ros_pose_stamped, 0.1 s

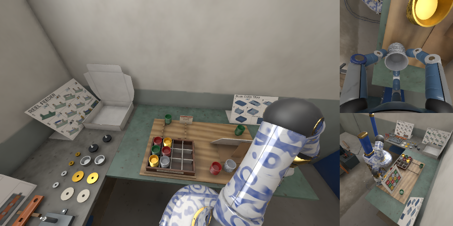R 305 -333 900, 0 1 -100, 97 -24 0, 49, tips 0 -32 147, 28 17 147, -28 16 147. Base. Camera 23 157 1566, 73 6 -68, 8 -100 0
pose: {position: {x: 0.3046, y: -0.3329, z: 0.9004}, orientation: {x: -0.789, y: -0.615, z: -0.001, w: 0.003}}
gripper: {position: 0.0492}
thumb: {thumb_x: 0.0000, thumb_y: -0.0324, thumb_z: 0.1466}
index: {index_x: 0.0285, index_y: 0.0165, index_z: 0.1466}
middle: {middle_x: -0.0281, middle_y: 0.0163, middle_z: 0.1465}
base: {forward: 0.0000, left: 0.0000, turn_left: 0.000}

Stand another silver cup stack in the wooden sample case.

pose: {position: {x: 0.3046, y: -0.3329, z: 0.9062}, orientation: {x: -0.789, y: -0.615, z: -0.001, w: 0.003}}
gripper: {position: 0.0333}
thumb: {thumb_x: 0.0000, thumb_y: -0.0254, thumb_z: 0.1446}
index: {index_x: 0.0195, index_y: 0.0115, index_z: 0.1436}
middle: {middle_x: -0.0201, middle_y: 0.0113, middle_z: 0.1435}
base: {forward: 0.0000, left: 0.0001, turn_left: 0.000}
